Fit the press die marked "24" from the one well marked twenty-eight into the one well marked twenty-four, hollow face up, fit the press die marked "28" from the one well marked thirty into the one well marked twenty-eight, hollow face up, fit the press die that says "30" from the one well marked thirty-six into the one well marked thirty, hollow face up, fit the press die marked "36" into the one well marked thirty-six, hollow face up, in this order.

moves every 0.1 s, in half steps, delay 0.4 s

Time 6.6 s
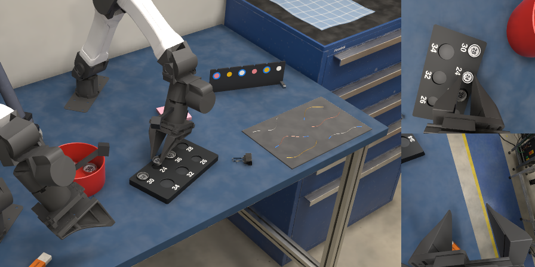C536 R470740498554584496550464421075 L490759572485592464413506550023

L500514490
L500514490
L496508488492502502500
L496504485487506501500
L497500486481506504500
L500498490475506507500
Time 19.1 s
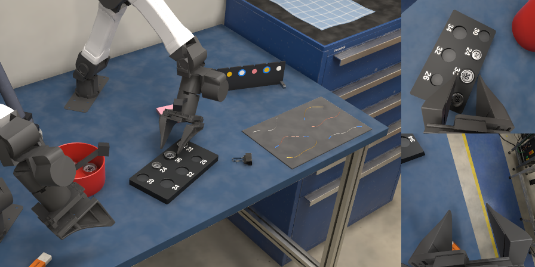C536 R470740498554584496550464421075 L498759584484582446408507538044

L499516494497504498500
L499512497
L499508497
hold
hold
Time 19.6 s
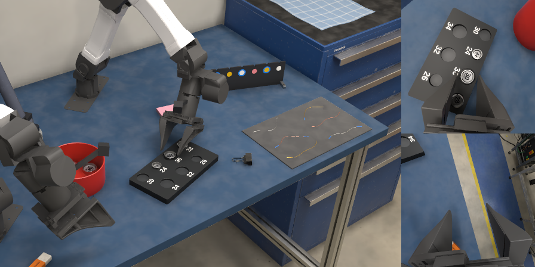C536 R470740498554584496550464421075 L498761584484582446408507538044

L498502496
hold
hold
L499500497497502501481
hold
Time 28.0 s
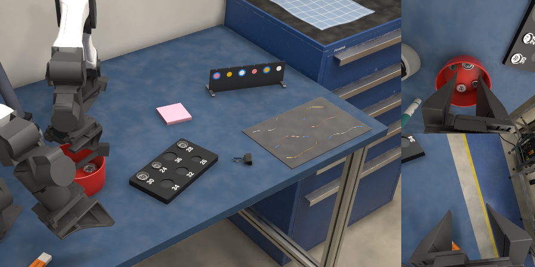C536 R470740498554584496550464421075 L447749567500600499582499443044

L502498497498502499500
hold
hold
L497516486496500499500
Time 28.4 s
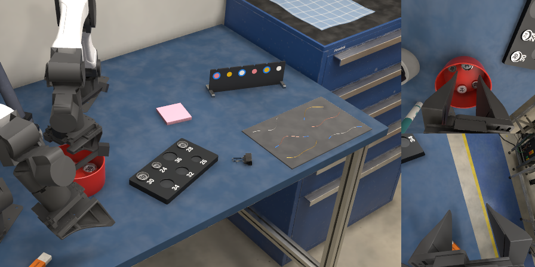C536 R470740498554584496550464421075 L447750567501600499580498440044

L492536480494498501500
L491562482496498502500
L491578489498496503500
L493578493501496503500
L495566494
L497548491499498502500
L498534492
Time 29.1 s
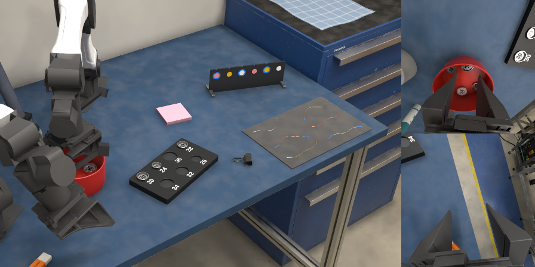C536 R470740498554584496550464421075 L446756567501600499580499440044

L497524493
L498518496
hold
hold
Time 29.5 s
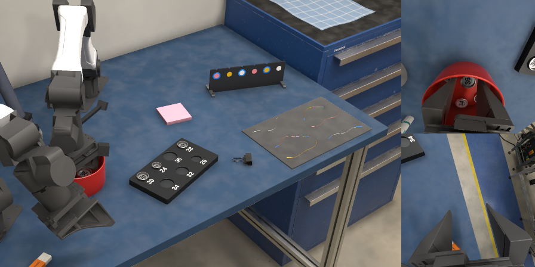C536 R470740498554584496550464421075 L446764567501600501581500441044

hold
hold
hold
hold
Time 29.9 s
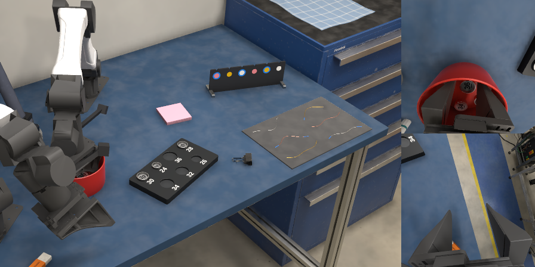C536 R470740498554584496550464421075 L446766566501600500581500441044

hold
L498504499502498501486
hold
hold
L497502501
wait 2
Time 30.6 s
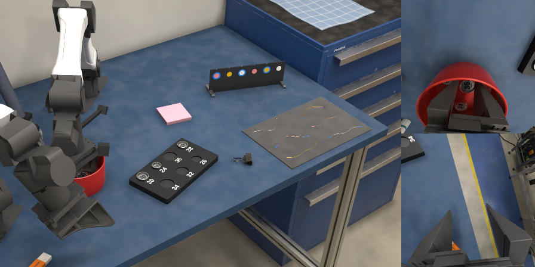C536 R470740498554584496550464421075 L446766566501600500581500441030

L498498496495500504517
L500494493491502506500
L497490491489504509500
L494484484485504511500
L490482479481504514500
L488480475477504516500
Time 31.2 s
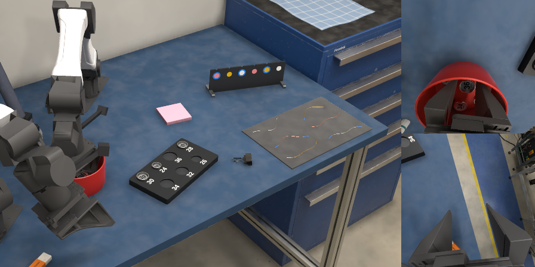C536 R470740498554584496550464421075 L446766566500600500581500441047

L485480468476504517500
L483482461473504518500
L480496462479502517500
L478508465484500513500
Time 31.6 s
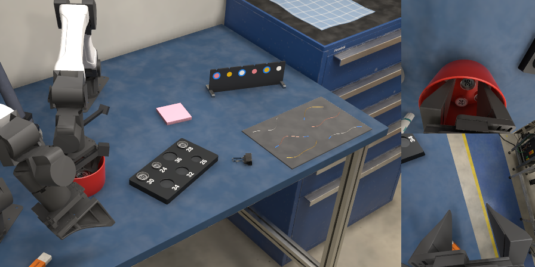C536 R470740498554584496550464421075 L446764565495600493581500441047

L480516472
L485518480
L492518487497498505500
L495514494
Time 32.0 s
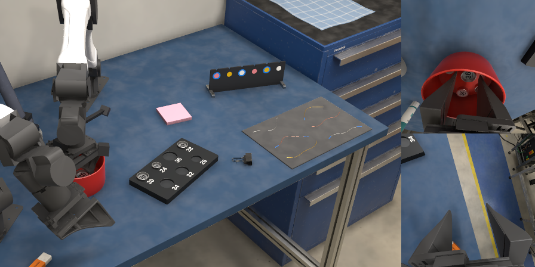C536 R470740498554584496550464421075 L444763561489598484580499440047

hold
hold
hold
hold
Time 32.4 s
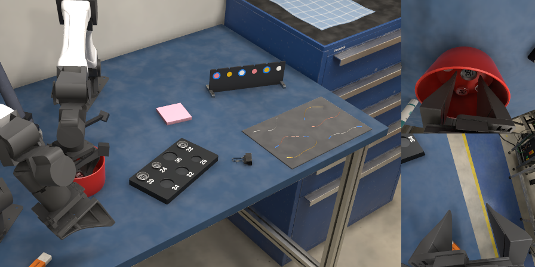C536 R470740498554584496550464421075 L442765559487597482580500440047

L497504498
hold
hold
L497504498501498503483
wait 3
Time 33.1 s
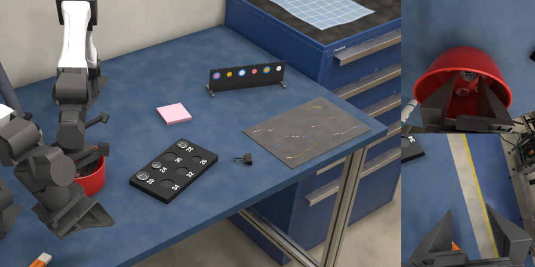C536 R470740498554584496550464421075 L442765559486597481580500440047

hold
L496504499501500503492
hold
hold
L496474519508500503500
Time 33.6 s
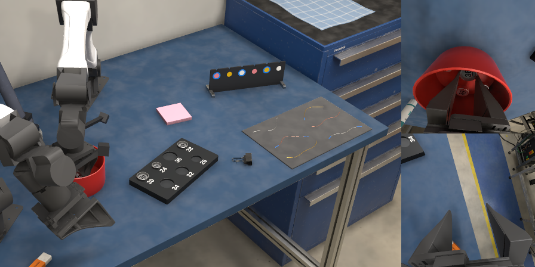C536 R470740498554584496550464421075 L442765559486597481580500441035

L496444534513500502500
L495404525508502503500
L499378512501504503500
L520392509492502504500
L550420515491498506500
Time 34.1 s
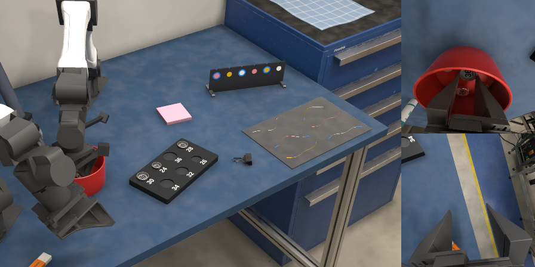C536 R470740498554584496550464421075 L442763559486597482580500440035

L585456535493494507500
L611478543490490508500
L626492550488488506500
L631500549485488507500
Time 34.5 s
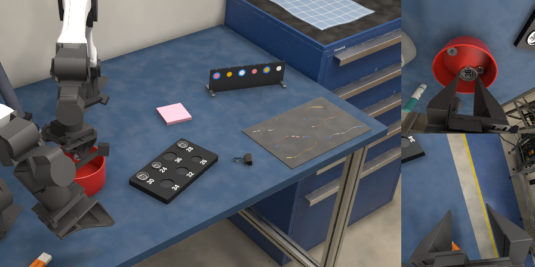C536 R470740498554584496550464421075 L445747559485596477581498441035

L636508543482488505500
L636516538479488502500
L635528537477488501500
L632538537478486500500
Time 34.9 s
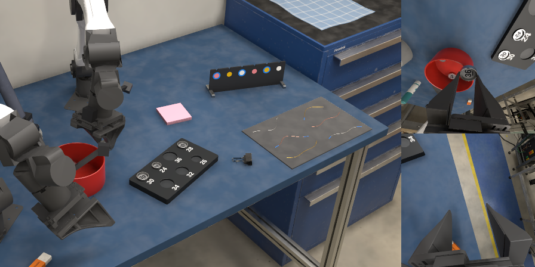C536 R470740498554584496550464421075 L463745567485595473586499450035

L620544534481488499500
L603548527484490499500
L575548518488494499500
L549544510491498499500
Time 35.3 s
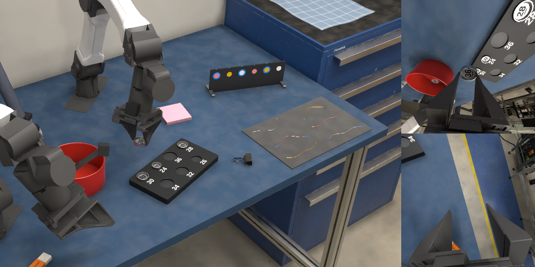C536 R470740498554584496550464421075 L484749576487593465592498460035

L526534501
L513526499496502499500
hold
hold
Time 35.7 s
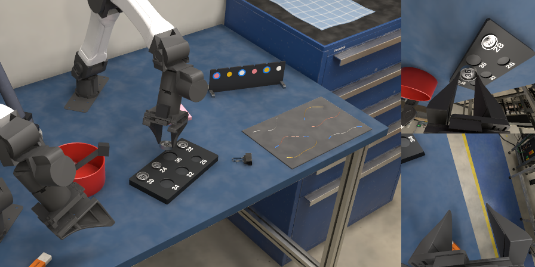C536 R470740498554584496550464421075 L497756582489591461594497467035

hold
hold
L501504496
hold
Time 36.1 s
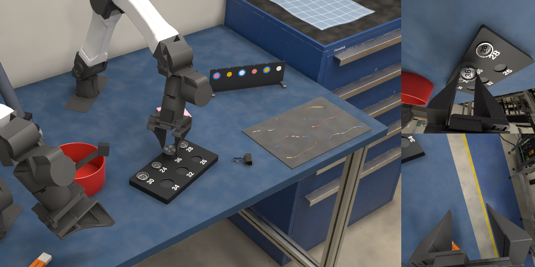C536 R470740498554584496550464421075 L499759582490591460594496467035

hold
L499504494496500499500
L496506492
L496512492494500501500
L497516493497498501500
L500518507503496499500
L502518518510494500500
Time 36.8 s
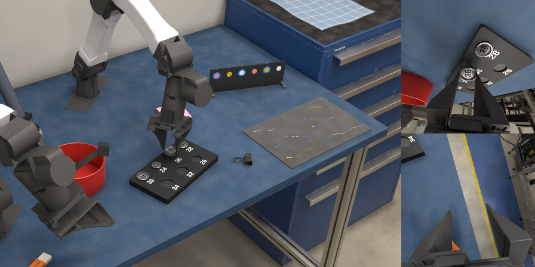C536 R470740498554584496550464421075 L499760582490591460594496467035

L502516521519494496500
L502514518526494494500
L500514510530496492500
L499512504530496492500
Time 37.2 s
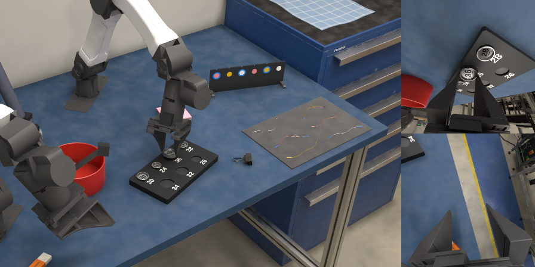C536 R470740498554584496550464421075 L498762582489591459594496467035

L501510503525498493500
hold
hold
hold
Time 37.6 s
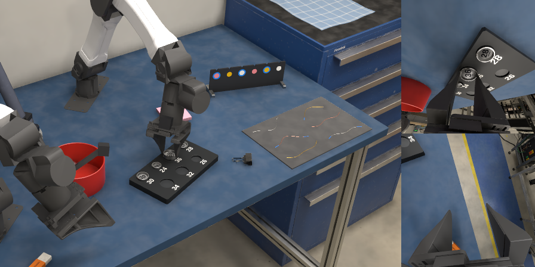C536 R470740498554584496550464421075 L498763582492594467594496467035

hold
hold
hold
L501504506503498499510
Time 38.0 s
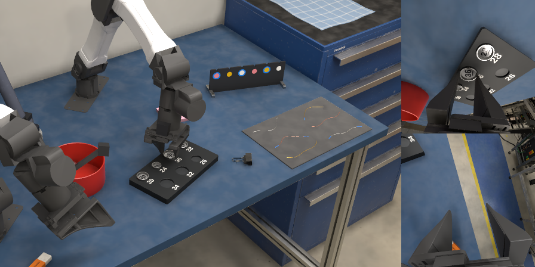C536 R470740498554584496550464421075 L498764582494596474594497467035

L501504506503498499509
hold
hold
L501504503
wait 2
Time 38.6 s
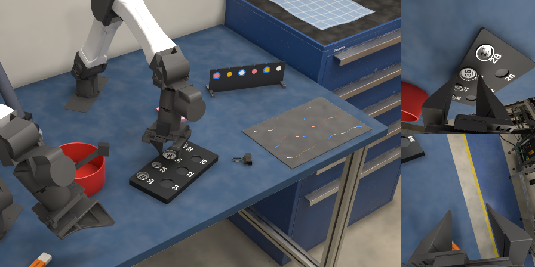C536 R470740498554584496550464421075 L498764582494596474594497467044

L495484511505498503500
L488464518507498505500
L485440521
L481422524
L479406527
L476400532
L472400541504498501500
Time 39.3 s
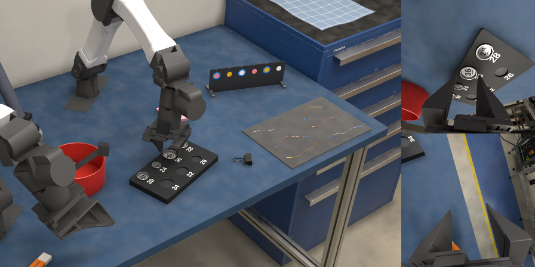C536 R470740498554584496550464421075 L498761582494596474594497467044

L465408547504498501500
L464428548
L469450544
L477472533505498503500
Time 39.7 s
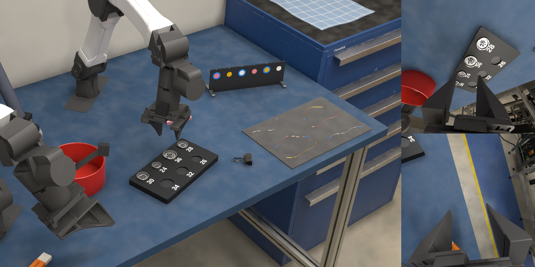C536 R470740498554584496550464421075 L497746584495596473594495467044

hold
hold
hold
hold
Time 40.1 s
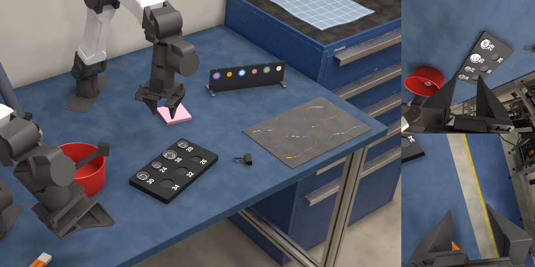C536 R470740498554584496550464421075 L493737589496596474594495467044

hold
hold
hold
hold
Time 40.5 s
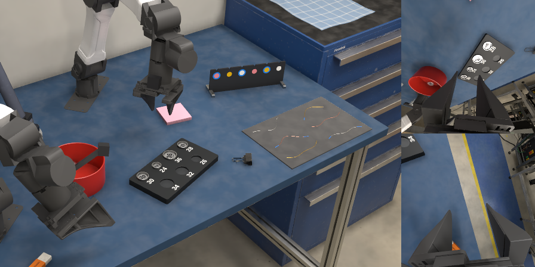C536 R470740498554584496550464421075 L492736590495596474594496467044

hold
hold
hold
hold
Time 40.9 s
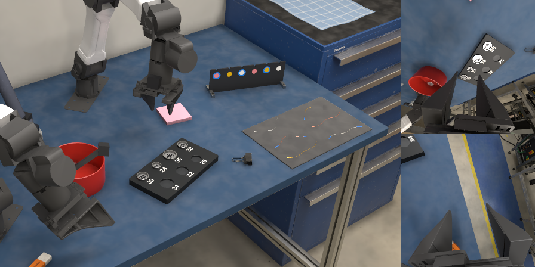C536 R470740498554584496550464421075 L492736590495597474594496467044

hold
hold
hold
hold
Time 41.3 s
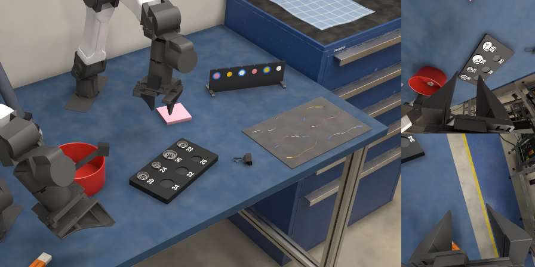C536 R470740498554584496550464421075 L492736590495597474594496467044

done
